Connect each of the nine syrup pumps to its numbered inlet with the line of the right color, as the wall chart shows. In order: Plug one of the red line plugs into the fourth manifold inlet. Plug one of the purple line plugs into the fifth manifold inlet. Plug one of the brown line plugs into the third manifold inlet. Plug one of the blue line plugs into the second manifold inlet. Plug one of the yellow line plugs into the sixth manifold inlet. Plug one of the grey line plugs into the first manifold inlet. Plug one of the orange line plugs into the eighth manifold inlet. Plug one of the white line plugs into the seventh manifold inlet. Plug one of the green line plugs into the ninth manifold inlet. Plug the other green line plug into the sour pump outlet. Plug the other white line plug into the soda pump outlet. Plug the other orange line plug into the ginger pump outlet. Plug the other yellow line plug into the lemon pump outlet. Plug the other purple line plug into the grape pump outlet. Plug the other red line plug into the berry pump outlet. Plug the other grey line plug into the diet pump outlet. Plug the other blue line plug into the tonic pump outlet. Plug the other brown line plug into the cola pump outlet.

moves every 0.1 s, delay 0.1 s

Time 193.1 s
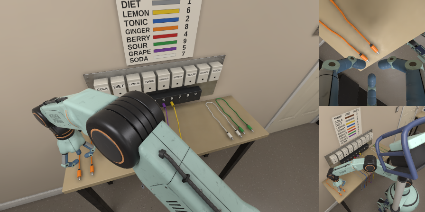C543 R418649326503600492564492423029t500477633i520511632m481511633e486554291

hold
hold
R500507506501503500500
R500516510503505501500
R500528510505503502500
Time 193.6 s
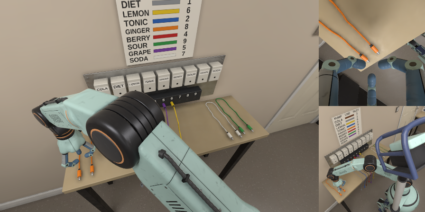C543 R418651328503600493562493422029t500477633i520511632m481511633e485555292

R500537506505499502500
R500543503504495502500
R499541502503492501500
R500534501502491501500
R500524500501492501500
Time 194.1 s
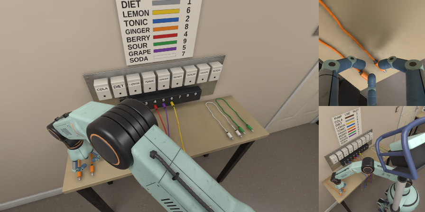C543 R417671331500600500567499426029t500477633i520511632m481511633e481563294

R500512499500495500500
R500503500500498500500
hold
hold
R500501500t500505500i496498500m505498500
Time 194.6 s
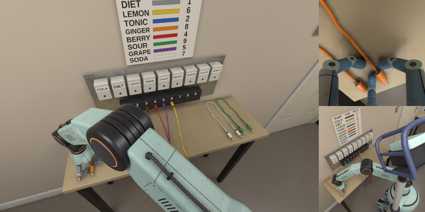C543 R418676331500600500572500430029t500477633i520511632m481511633e480565294

R500503499
Ri496498500m505497500
Rt500504500i496498500m505497500
Ri496498500m504497500
Rt500504500i496498500m504497500
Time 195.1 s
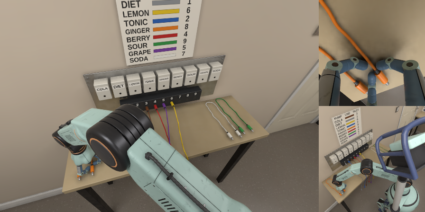C543 R417676331500600500571500430017t500483633i515509633m487508633e480565294

Rt500504500i501500500m500500499
Rt500504500i501500500m499501500
Rt500504500
Rt500504500
Rt500504500
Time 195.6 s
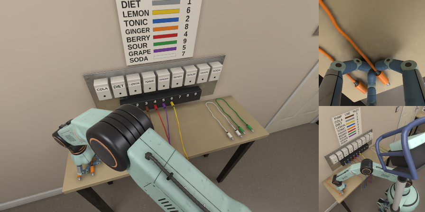C543 R418677331500600500571500430012t500489633i514508633m487507632e480565294

Rt500505500
Rt500505500
R500500500t500505500
R500497500t500505500
R500492500t500505500
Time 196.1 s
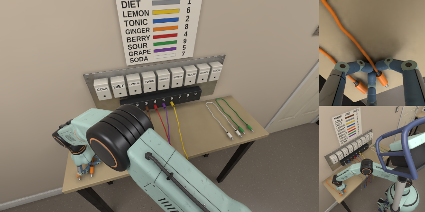C543 R418676331500600500571500430009t500495633i515509633m487507633e480565294

R500481500t500507494i489493493m510494493
R500474500t500514487i479487483m520489484
R500482500t500518481i474483475m525486476
Rt500516485i478485479m521488481
Rt500513490i483488486m516490487
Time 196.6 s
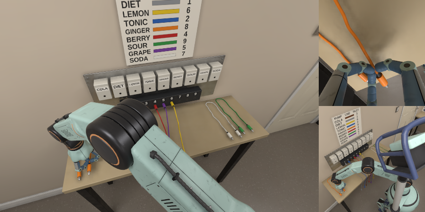C543 R418668331500600500572500430000t500499631i510508630m492505630e482560293

Rt500509494i488491492m512493492
Rt500508495i490492493m510494493
hold
hold
Rt500509493i489492491
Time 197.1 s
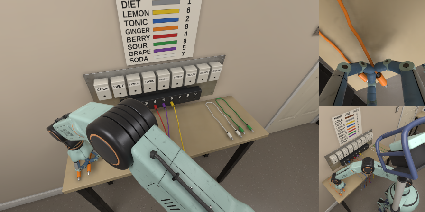C543 R418668331500600500571500430001t500498632i511508632m491504631e482560293

hold
hold
R504484499500504500500
R508466498500508500500
R512450498500509500500t500510492i487491490m512494490
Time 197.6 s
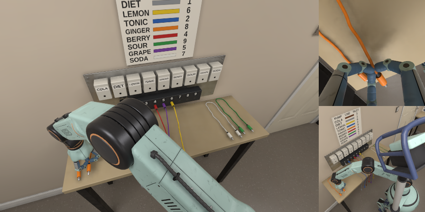C543 R419663330500600500569500427000t500498632i511508632m491504631e485555292

R514441498500510500500t500509493i489492491m511494492
R515439497500511499500t500511491i486490489m513493489
R515438497499512497500t500513490i484489487m516492487
R515436498498516495500t500514488i482488484m518490484
R515436498497520494500t500516486i480487481m520489481
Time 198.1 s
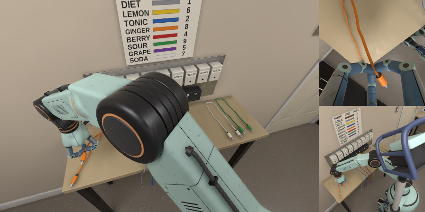C543 R426631329501600499552499414000t500499632i511508632m492505631e497539286

R515436498498523494500t500517484i478485479m522488479
R515436498499525494500t500518483i477485477m522487477
R515437497501527497500i478485478
R515437497503528500500
R516436497505529503500
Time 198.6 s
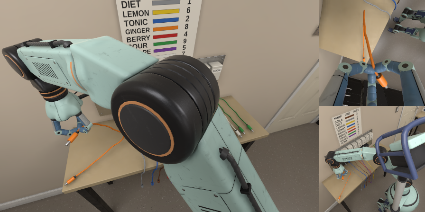C543 R434597327506600496508496400000t500500631i510507631m492505631e505531282

R516438497506530505500
R516438497507531507500
R516437497507531509500
R516438496505531509500
R517438497504532510500
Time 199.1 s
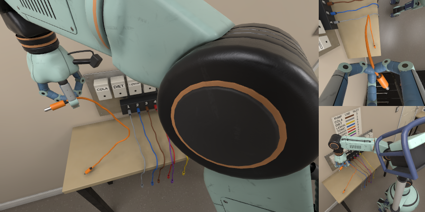C543 R443563326494599508453504412000t500500631i509507631m492505631e518521274

R521441498503532510500
R529447500502532509500
R542462505499532505500
R554478509496531502500
R560491512495531500500
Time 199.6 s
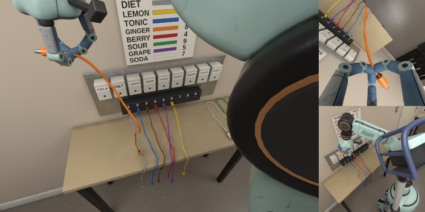C543 R460535327486598517411495455000t500500631i510506631m492505631e530516269

R562499512494530499500
R563502512494530499500
R562502513495529499500
R564502513495528499500
R564502513496527499500
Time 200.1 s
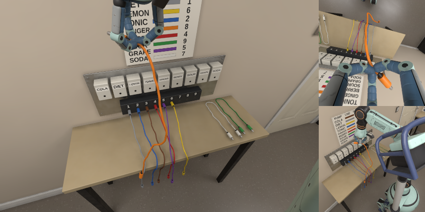C543 R494535333494599512401492511000t500500631i510506631m492505631e543512262

R563502513497525499500
R563503513497524499500
R564503513498523500500
R562502513499520500500
R564502514500519500500
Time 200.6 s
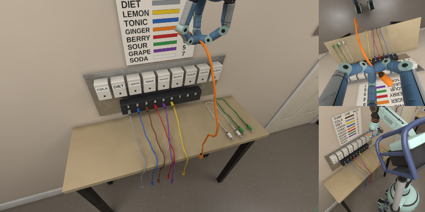C543 R529535340496600509416492553000t500500631i510506631m492505631e546512258

R564503514501516500500
R562507514501510500500
R559514514500505499500
R544533514496502499500
R528551513493500500500
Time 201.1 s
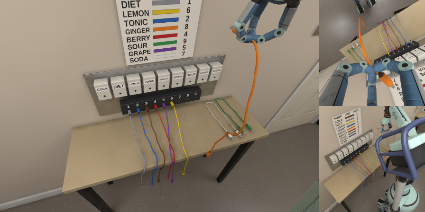C543 R561540347497600509429491570000t500500631i510506631m492505631e547512263

R512562511490499500500
R501564509490500500500
R495563508492500500500
R494562508495500500500
R493563510499500499500
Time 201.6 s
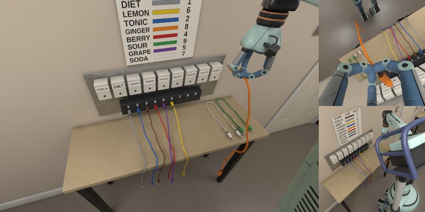C543 R565574351495600493429502571000t500500631i510506631m492505631e549515272

R492562513
R491560517504499499500
R491558522506500499500
R490557526507500500500
R491555529507500500500
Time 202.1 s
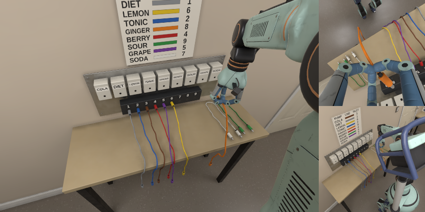C543 R560607361497600497429500570000t500500631i510505631m492505631e549519283

R490553532507500500500
R490553535506500500500
R489552537506500500500
R490550539506500500500
R489549541
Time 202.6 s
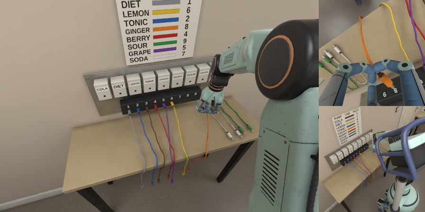C543 R555637379497600506429494570000t500500631i510505631m492505631e549531303

R488544542m522487478
R490532538
R492518530
R496507517
Rt500516486i479488481m521487480
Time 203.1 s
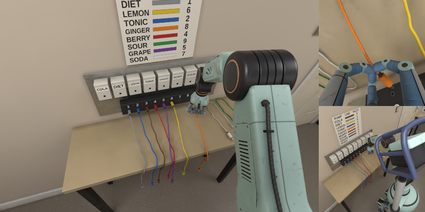C543 R550654398497600508429492570000t500500631i510505631m492505631e548547318

R500499501t500515488i481490484m519488483
Rt500511491i485492489m515491488
Rt500508494i489494493m511493492
hold
R500500501500501499500
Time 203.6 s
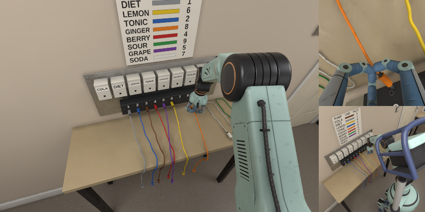C543 R549654399497600509429492570000t500499632i510505631m492505632e548546318

R499499504498505499500t500509493
R498498507495510499500
R498498508494512499500
R498498508495511498500
R498499509497507499500
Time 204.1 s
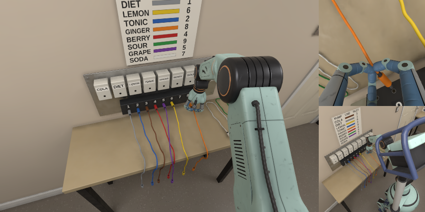C543 R549654401500600502440498580000t500499632i510505632m492505632e547552322

R498501510
R499502509
R499502507
R499502506
R499501505500500500500
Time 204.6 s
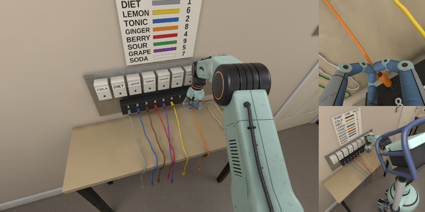C543 R548654405500600500443500582000t500499632i511505632m492505632e547557326

R499499505t500511492i487494490m513492490
R498498506501500500500t500513490i484493487m515491487
R498497505505500501500t500514488i482491485m517490485
R499495505509500502500t500516486i480490482m519489482
R499495505507500502500t500518484i478489480m521488479
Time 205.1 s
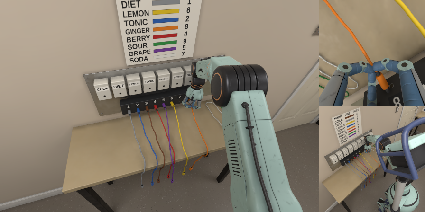C543 R547654407499600505443496582000t500499632i510504632m492505632e547554324

Rt500520482i476489477m523487476
hold
hold
R500498505
hold
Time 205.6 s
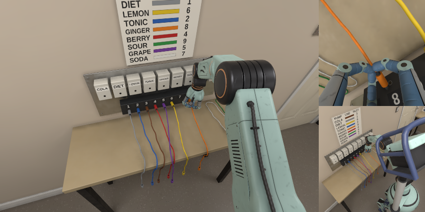C543 R547654407498600509443492582000t500499632i510504631m492505631e547553324

hold
R499497505
R499496505
R498497505
hold
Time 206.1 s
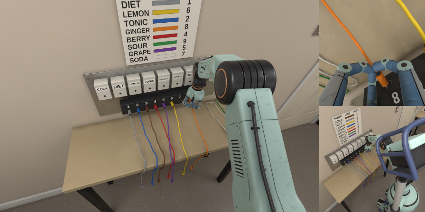C543 R547653407498600509443492582000t500499632i510504631m492505631e547553323

R500499506
R502499506
R501499506
R498500505
hold
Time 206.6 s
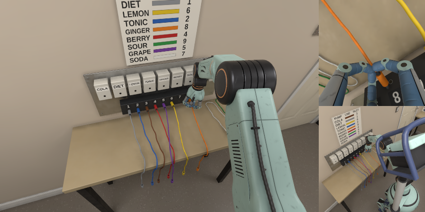C543 R548653407498600509443492582000t500499632i510503631m493505631e547553324

hold
hold
hold
hold
R500499501
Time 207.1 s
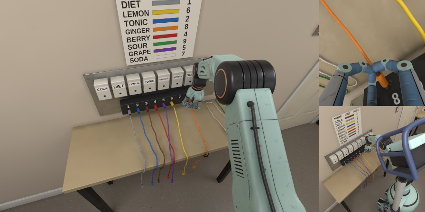C543 R547654407498600509443492582000t500499632i510503631m493505631e547553324

R501499496
R502499492499500499500
R503500490497500499500
R505501485494500499500t500517484i478488479m521486478
R507502482493500499500t500514488i482490485m517488484
